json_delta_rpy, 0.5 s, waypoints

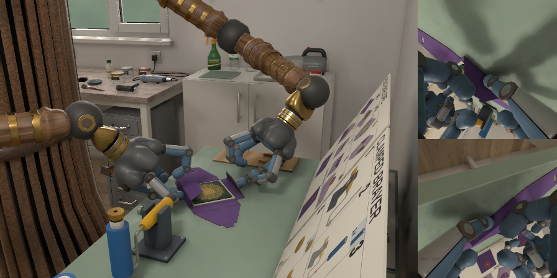R 512 -98 14, 46 50 -73, 50 54 68, 15, tips 0 0 178, 34 0 133, 0 34 132, -34 0 132. L 618 17 21, -46 -51 -72, 49 54 -69, 19, tips 0 5 181, 34 0 132, 0 -34 132, -34 0 132. Base. Camera 1005 -828 475, -46 82 -35, 88 48 -2

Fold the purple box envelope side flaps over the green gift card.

{"right": {"position": {"x": 0.9, "y": 1.4, "z": -1.0}, "grip": 0.08, "thumb": {"thumb_x": 0.0, "thumb_y": -1.0, "thumb_z": 1.0}, "index": {"index_x": 0.1, "index_y": 0.0, "index_z": -0.1}, "middle": {"middle_x": 0.7, "middle_y": -0.1, "middle_z": 0.7}, "ring": {"ring_x": -0.1, "ring_y": -0.1, "ring_z": 0.2}}, "left": {"position": {"x": -3.1, "y": -3.2, "z": 4.1}, "rotation": {"roll": 1.1, "pitch": -0.9, "yaw": 0.1}, "grip": 0.06, "thumb": {"thumb_x": 0.0, "thumb_y": -7.3, "thumb_z": -3.1}, "index": {"index_x": 0.1, "index_y": 0.0, "index_z": -0.1}, "middle": {"middle_x": 0.0, "middle_y": -0.1, "middle_z": -0.1}, "ring": {"ring_x": -0.1, "ring_y": 0.1, "ring_z": -0.1}}}
